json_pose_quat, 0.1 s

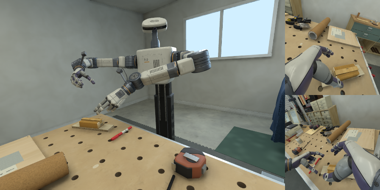R 570 -218 239, 0 79 -61, 100 1 1, 72, tips 15 3 124, 23 90 126, 7 90 125, -10 40 66, -21 39 60. L 607 -86 121, 8 -75 -66, -99 -12 2, 89, tips 15 5 125, 24 -99 126, 6 -99 125, -10 -41 66, -22 -39 60. Base. Camera 1129 419 338, -86 -45 -23, -45 89 -8
{"right": {"position": [0.570, -0.218, 0.239], "rotation": [0.309, -0.628, -0.641, -0.313], "gripper": 0.072, "thumb": [0.015, 0.003, 0.124], "index": [0.023, 0.090, 0.126], "middle": [0.007, 0.090, 0.125], "ring": [-0.010, 0.040, 0.066], "little": [-0.021, 0.039, 0.060]}, "left": {"position": [0.607, -0.086, 0.121], "rotation": [0.280, 0.684, -0.600, 0.306], "gripper": 0.089, "thumb": [0.015, 0.005, 0.125], "index": [0.024, -0.099, 0.126], "middle": [0.006, -0.099, 0.125], "ring": [-0.010, -0.041, 0.066], "little": [-0.022, -0.039, 0.060]}, "base": [0.000, 0.000, 0.000]}

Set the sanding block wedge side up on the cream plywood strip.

{"right": {"position": [0.570, -0.219, 0.239], "index": [0.023, 0.091, 0.125], "middle": [0.007, 0.091, 0.125]}, "left": {"position": [0.606, -0.077, 0.133], "rotation": [0.281, 0.684, -0.601, 0.305], "gripper": 0.090, "middle": [0.006, -0.100, 0.125], "ring": [-0.010, -0.041, 0.065], "little": [-0.021, -0.039, 0.060]}}
